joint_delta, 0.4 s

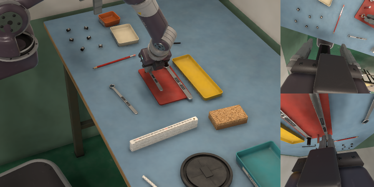R joints 12 57 38 58 51 39 45, 516 -175 55, 10 48 -87, -98 20 0, 8. L joints -24 30 11 107 0 32 24, 412 35 237, 0 0 -100, 0 -100 0, 94. Torso joints 817. Camera -221 -1220 1069, 42 62 -66, 83 -55 1

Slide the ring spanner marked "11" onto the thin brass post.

R499518499487505496494492
